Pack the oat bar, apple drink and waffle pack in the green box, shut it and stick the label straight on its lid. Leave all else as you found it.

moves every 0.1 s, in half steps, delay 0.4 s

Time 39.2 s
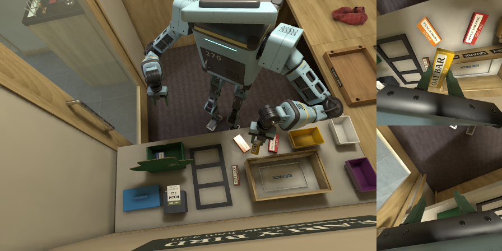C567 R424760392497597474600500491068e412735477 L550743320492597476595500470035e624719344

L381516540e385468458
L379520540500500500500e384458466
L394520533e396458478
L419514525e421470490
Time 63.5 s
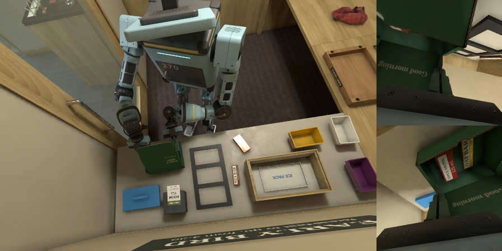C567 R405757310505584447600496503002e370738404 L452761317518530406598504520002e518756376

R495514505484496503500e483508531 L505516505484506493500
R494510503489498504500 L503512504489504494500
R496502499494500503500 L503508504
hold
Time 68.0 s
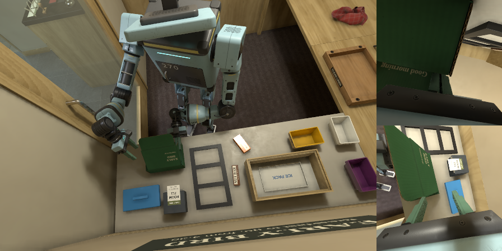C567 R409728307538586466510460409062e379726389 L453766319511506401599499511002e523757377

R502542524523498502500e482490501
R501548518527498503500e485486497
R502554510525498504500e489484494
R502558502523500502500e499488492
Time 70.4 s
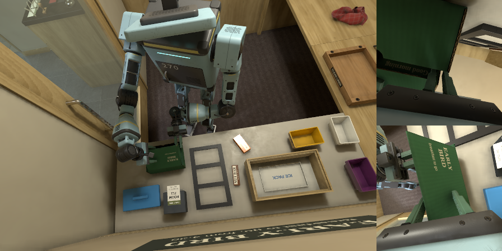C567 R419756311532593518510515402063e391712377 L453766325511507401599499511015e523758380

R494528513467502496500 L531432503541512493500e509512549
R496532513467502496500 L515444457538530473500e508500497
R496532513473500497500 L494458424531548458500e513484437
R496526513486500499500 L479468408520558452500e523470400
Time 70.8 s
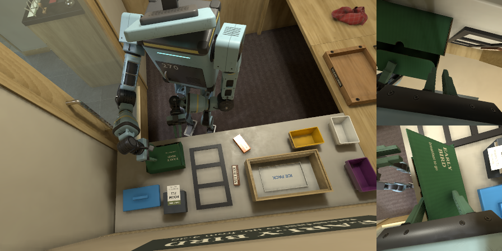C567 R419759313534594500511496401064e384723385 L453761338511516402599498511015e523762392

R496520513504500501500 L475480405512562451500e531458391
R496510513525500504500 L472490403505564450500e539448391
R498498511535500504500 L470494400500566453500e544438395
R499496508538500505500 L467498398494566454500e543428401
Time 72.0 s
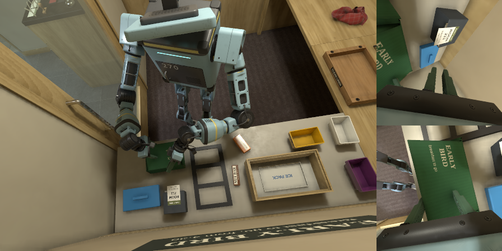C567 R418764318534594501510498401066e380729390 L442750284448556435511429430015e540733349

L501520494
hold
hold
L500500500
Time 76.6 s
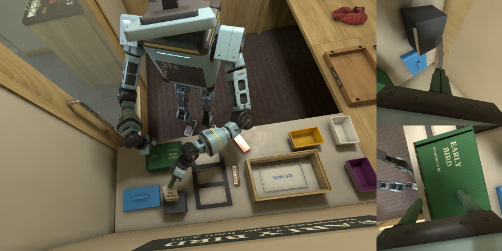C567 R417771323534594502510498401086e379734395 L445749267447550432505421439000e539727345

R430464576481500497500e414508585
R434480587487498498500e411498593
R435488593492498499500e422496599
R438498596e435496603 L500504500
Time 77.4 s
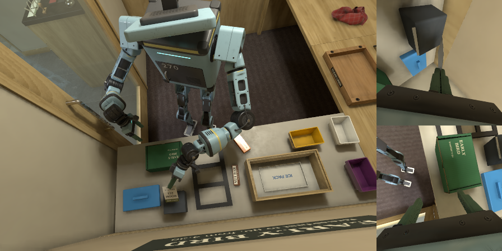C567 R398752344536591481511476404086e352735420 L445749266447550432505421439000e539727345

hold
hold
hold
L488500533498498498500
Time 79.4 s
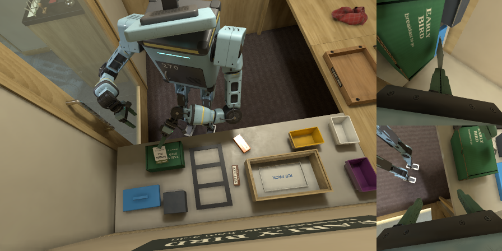C567 R387752363536591482512476404086e343732440 L427755320450537421506411455000e529750366

L513530502
R500500500 L509534506
L504530511
L501530514
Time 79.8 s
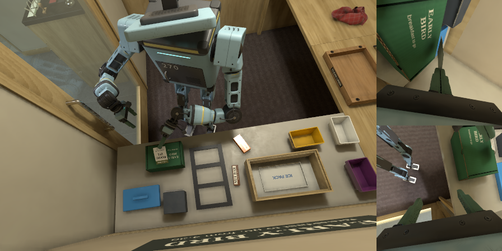C567 R387752363536591482512476404086e343732440 L427755320450537421506411455000e530750366

L498526513
L497516507
hold
hold
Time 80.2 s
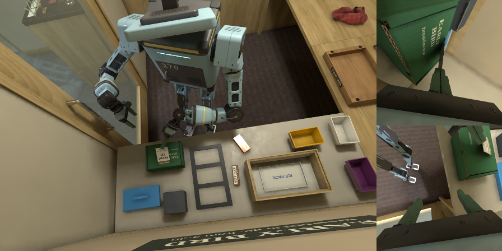C567 R387752363536591482512476404086e343732440 L429762321450537421505411455000e532752369

hold
hold
hold
L502498500
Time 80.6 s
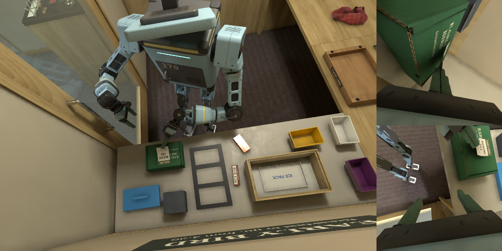C567 R387752363536591482512476404086e343732440 L428765323450537421505411455000e532753371

hold
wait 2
L500504502500500500515
L500508502
L500510500
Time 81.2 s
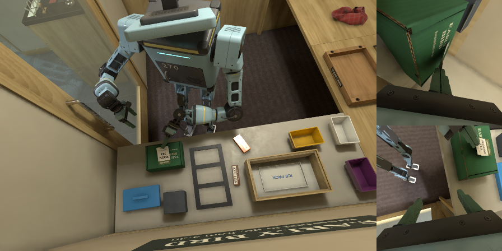C567 R387752363536591482512476404086e343732440 L429765323450537421505411455000e532753371

L500510500
L500512500
L500512500
L500512500
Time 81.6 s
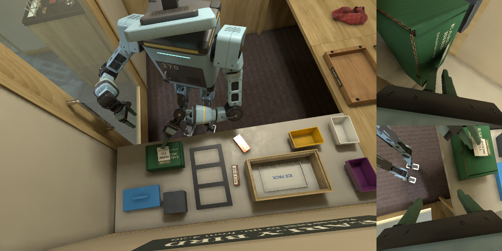C567 R387752363536591482512476404086e343732440 L429766323450537421505411455015e532753371

L500512500
L500498500
hold
hold
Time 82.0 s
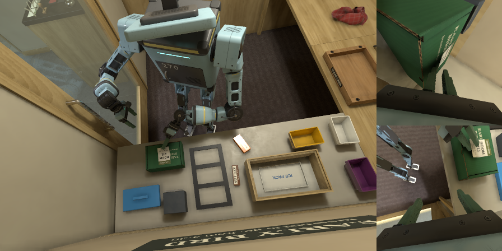C567 R387752363536591482512476404086e343732440 L429768323450536421506411455014e532753372

hold
hold
hold
hold
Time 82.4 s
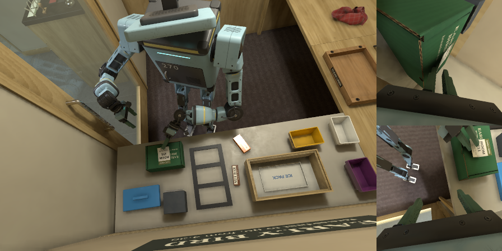C567 R387753363536591482512476404086e343732440 L429768323450537421505411455015e532753372

hold
hold
L499498506
L499496514
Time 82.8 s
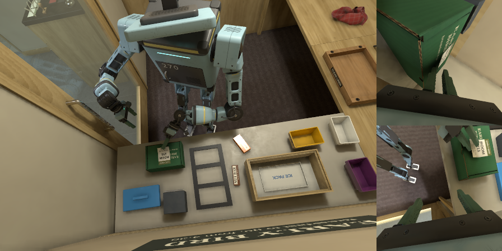C567 R387752363536591482512476404086e343732440 L429768323450537421505411455015e532753372

L496494525
L497494529
L497496519
L499500506
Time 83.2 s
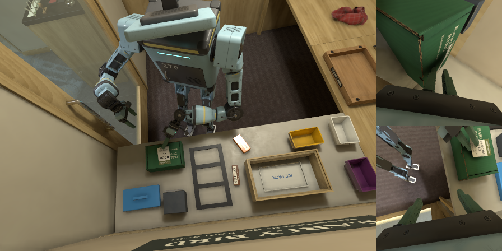C567 R387752363536591482512476404086e343732440 L429768324450537421505411455015e532754372

hold
hold
L500494502510504486500
L500488500519508470500
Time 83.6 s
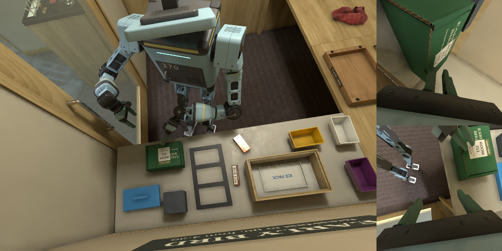C567 R387752363536591482512476404086e343732440 L428767328450537421505411455015e532755374

L497490484527512457500
L496502468534514449500
L495508462530512454500
L494514467523510467500
L496524478513506483500
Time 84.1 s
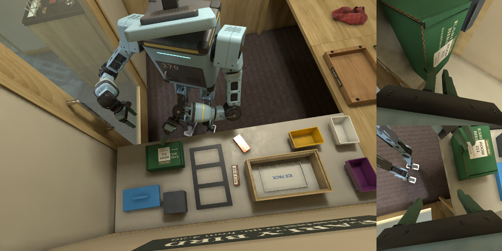C567 R387752363536591482512476404086e343732440 L428766328454551428490416447015e527751367

L500530490
L500522498
L500510500
L500494498
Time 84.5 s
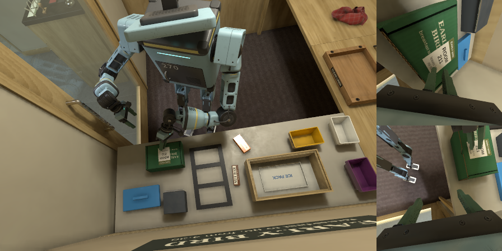C567 R387752363536591482512476404086e343732440 L427768320467576443463435434015e519743358

L501480492
L505482469
L507498448
L505518460
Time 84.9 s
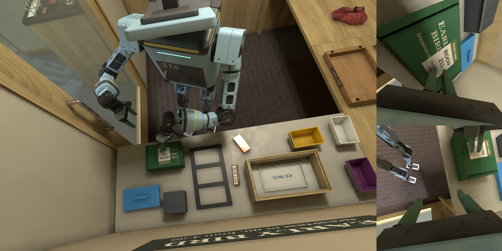C567 R387752363536591482512476404086e343732440 L427770320468576444462436434014e519744359

L503524483
L502518498
L502510500
L502496498
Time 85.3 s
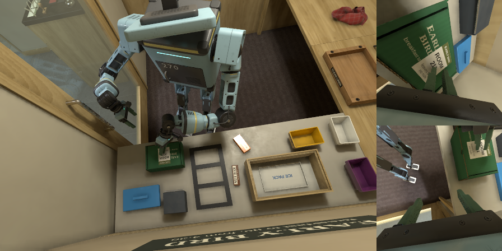C567 R387752363536591482512476404086e343732440 L428768313468577444462436433015e519741356

L501482494
L505484469
L507498448
L505516460
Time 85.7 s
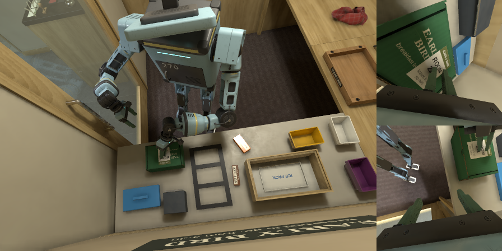C567 R387752363536591482512476404086e343732440 L428770311468576444462435434014e520742356

L501522486
L500516500
L500510502
L500492502
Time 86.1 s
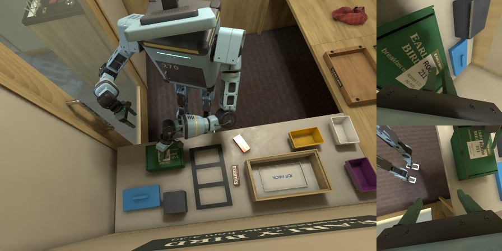C567 R387752363536591482512476404086e343732440 L429768304468577444462436433015e520739354

L501470504e498486486
L498454511
L497456519500500500500
L499476514
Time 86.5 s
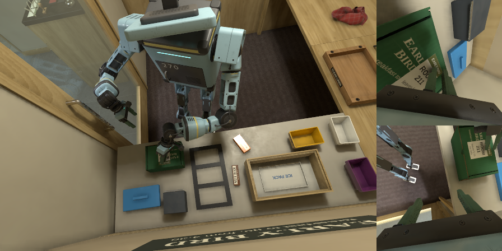C567 R387752363536591482512476404086e343732440 L429769303468576444462435434014e520739354

L499492504
hold
L500500500
L499496504500500500540
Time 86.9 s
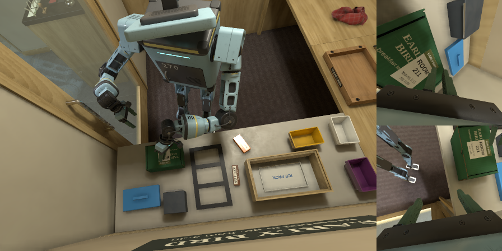C567 R387752363536591482512476404086e343732440 L429761306468576444462436434015e519737352

L497482527500500500540
L493466554500500500535
L490448581
L488440594
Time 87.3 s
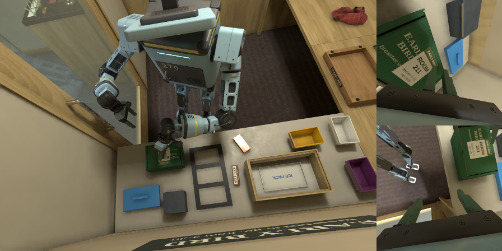C567 R387752363536591482512476404086e343732440 L429761306468577444462436433017e519737352

L491446583
L495460562
L496480533
hold
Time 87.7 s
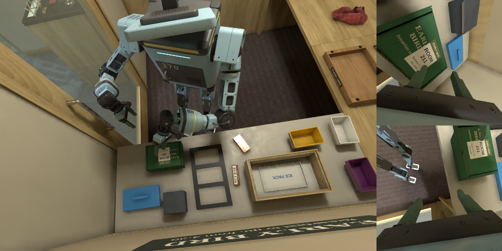C567 R387752363536591482512476404086e343732440 L427752320468576444462435433059e515737353

L500500500
hold
hold
hold
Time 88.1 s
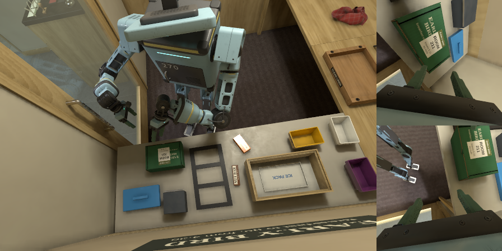C567 R387752363536591482512476404086e343732440 L426744331468576444463435433059e511737354

hold
hold
hold
hold
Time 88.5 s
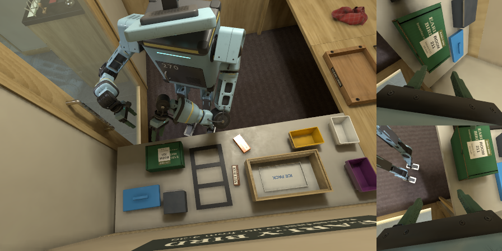C567 R387752363536591482512476404086e343732440 L426744331468577444462436433059e511737354

hold
hold
hold
hold
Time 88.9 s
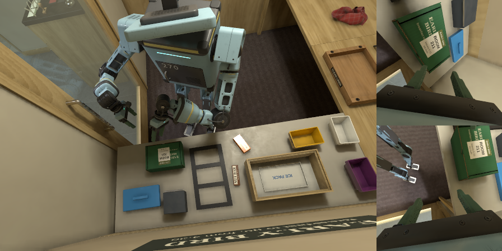C567 R387752363536591482512476404086e343732440 L426744331468577444462436433059e511737354

done
